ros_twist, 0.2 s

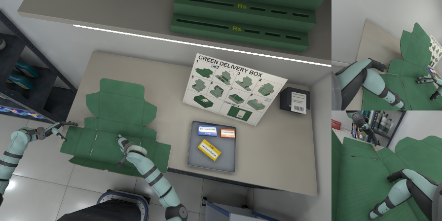R 500 -27 865, -15 25 -96, 77 63 4, 81, tips 13 -10 103, 18 89 104, 4 90 105. L 520 238 902, -13 -97 -22, -93 4 37, 81, tips 13 11 103, 18 -90 104, 4 -90 105. Base. Camera 384 -277 1861, 34 6 -94, 19 -98 1

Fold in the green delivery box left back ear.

right_twist: {linear: {x: 0.000, y: 0.000, z: 0.000}, angular: {x: 0.00, y: 0.00, z: 0.00}}
right_gripper: {position: 0.081}
right_thumb: {thumb_x: 0.000, thumb_y: 0.000, thumb_z: 0.000}
right_index: {index_x: 0.000, index_y: 0.000, index_z: 0.000}
right_middle: {middle_x: 0.000, middle_y: 0.000, middle_z: 0.000}
left_twist: {linear: {x: 0.193, y: -0.033, z: -0.048}, angular: {x: 0.02, y: -0.05, z: -0.04}}
left_gripper: {position: 0.081}
left_thumb: {thumb_x: 0.000, thumb_y: 0.000, thumb_z: 0.000}
left_index: {index_x: 0.000, index_y: 0.000, index_z: 0.000}
left_middle: {middle_x: 0.000, middle_y: 0.000, middle_z: 0.000}
cmd_vel: {linear: {x: 0.000, y: 0.000}, angular: {z: 0.00}}
